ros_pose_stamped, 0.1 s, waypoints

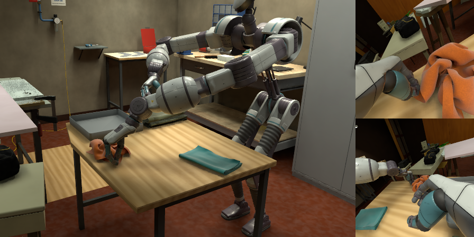R 641 -107 905, -7 76 -64, 100 10 1, 40, tips 21 28 153, 30 88 154, 6 88 154. L 989 127 740, 1 -1 -100, -100 -1 -1, 0, tips 21 -55 153, 31 -65 155, 6 -59 154. Base. Camera 1519 1389 1372, -53 -79 -31, -83 55 3
right_pose: {position: {x: 0.6413, y: -0.1068, z: 0.9049}, orientation: {x: -0.608, y: -0.672, z: -0.286, w: 0.312}}
right_gripper: {position: 0.0396}
right_thumb: {thumb_x: 0.0213, thumb_y: 0.0280, thumb_z: 0.1533}
right_index: {index_x: 0.0297, index_y: 0.0877, index_z: 0.1545}
right_middle: {middle_x: 0.0057, middle_y: 0.0883, middle_z: 0.1543}
left_pose: {position: {x: 0.9889, y: 0.1268, z: 0.7403}, orientation: {x: -0.712, y: 0.702, z: -0.006, w: 0.001}}
left_gripper: {position: 0.0000}
left_thumb: {thumb_x: 0.0210, thumb_y: -0.0550, thumb_z: 0.1530}
left_index: {index_x: 0.0314, index_y: -0.0646, index_z: 0.1553}
left_middle: {middle_x: 0.0057, middle_y: -0.0592, middle_z: 0.1539}
base: {forward: 0.0000, left: 0.0000, turn_left: 0.000}

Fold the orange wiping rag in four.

right_pose: {position: {x: 0.6407, y: -0.1060, z: 0.9043}, orientation: {x: -0.609, y: -0.675, z: -0.279, w: 0.310}}
right_gripper: {position: 0.0393}
right_thumb: {thumb_x: 0.0213, thumb_y: 0.0277, thumb_z: 0.1533}
right_index: {index_x: 0.0296, index_y: 0.0879, index_z: 0.1545}
right_middle: {middle_x: 0.0057, middle_y: 0.0886, middle_z: 0.1543}
left_pose: {position: {x: 0.9840, y: 0.1399, z: 0.7383}, orientation: {x: -0.713, y: 0.701, z: -0.003, w: -0.002}}
left_thumb: {thumb_x: 0.0254, thumb_y: -0.0861, thumb_z: 0.1381}
left_index: {index_x: 0.0282, index_y: -0.0415, index_z: 0.1444}
left_middle: {middle_x: 0.0068, middle_y: -0.0499, middle_z: 0.1486}
base: {forward: -0.0001, left: 0.0004, turn_left: 0.000}
